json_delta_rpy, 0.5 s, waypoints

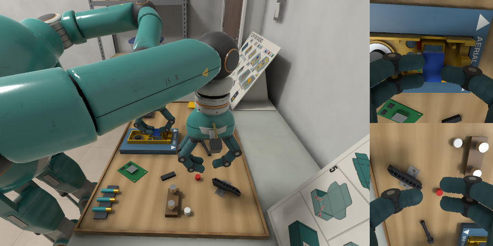R 586 -203 117, 0 0 -100, -100 -8 0, 17, tips 0 -18 129, 12 17 131, -12 16 130. L 434 17 53, 5 0 -100, 100 0 5, 16, tips 0 18 130, 12 -15 130, -12 -15 130. Base. Camera 553 -517 430, -4 84 -54, 100 4 -2

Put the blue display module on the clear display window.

{"right": {"position": {"x": 0.0, "y": -0.2, "z": -0.1}, "thumb": {"thumb_x": 0.0, "thumb_y": -0.2, "thumb_z": 0.1}, "index": {"index_x": 0.0, "index_y": -0.1, "index_z": 0.1}, "middle": {"middle_x": 0.0, "middle_y": 0.6, "middle_z": 0.3}}, "left": {"position": {"x": 0.7, "y": 0.2, "z": -4.9}, "rotation": {"roll": -0.4, "pitch": -0.1, "yaw": 0.0}, "grip": 0.10, "thumb": {"thumb_x": 0.0, "thumb_y": -2.7, "thumb_z": -1.1}, "index": {"index_x": 0.0, "index_y": 1.9, "index_z": -0.8}, "middle": {"middle_x": 0.0, "middle_y": 1.5, "middle_z": -0.5}}}
